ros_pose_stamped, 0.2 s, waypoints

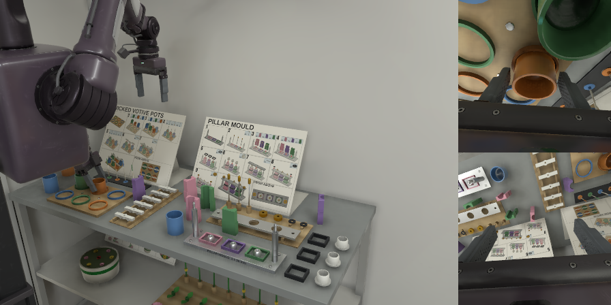R 472 85 421, 0 0 -100, 0 100 0, 110. L 400 382 40, 16 -32 -93, 89 45 0, 67. Base. Camera -325 -970 729, 69 63 -37, 67 -75 -3
right_pose: {position: {x: 0.4718, y: 0.0852, z: 0.4210}, orientation: {x: 0.000, y: -1.000, z: 0.001, w: 0.001}}
right_gripper: {position: 0.1100}
left_pose: {position: {x: 0.4002, y: 0.3820, z: 0.0404}, orientation: {x: 0.515, y: 0.837, z: -0.097, w: 0.156}}
left_gripper: {position: 0.0675}
base: {forward: 0.0000, left: 0.0000, turn_left: 0.000}

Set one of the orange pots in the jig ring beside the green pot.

right_pose: {position: {x: 0.4719, y: 0.0853, z: 0.4209}, orientation: {x: 0.000, y: -1.000, z: 0.002, w: 0.001}}
left_pose: {position: {x: 0.4000, y: 0.3820, z: 0.0405}, orientation: {x: 0.516, y: 0.837, z: -0.096, w: 0.156}}
left_gripper: {position: 0.0802}
base: {forward: 0.0001, left: -0.0001, turn_left: 0.000}
